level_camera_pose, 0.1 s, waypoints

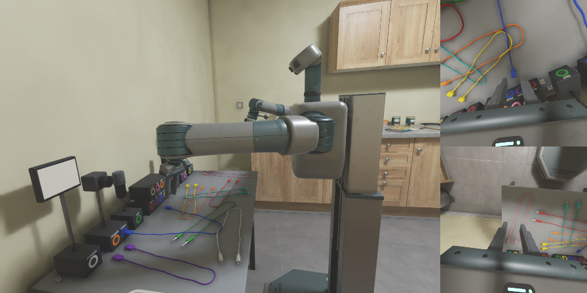R 158 276 1405, -26 96 8, -27 0 -96, 36. L -263 414 951, -23 96 15, -53 0 -85, 36. Base. Camera 1301, -1 20 98, 100 6 0
R539569601474596508473500404036 L434604488477596515447500415036 B500500500

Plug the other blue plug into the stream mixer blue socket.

L431618490476596515448500415036
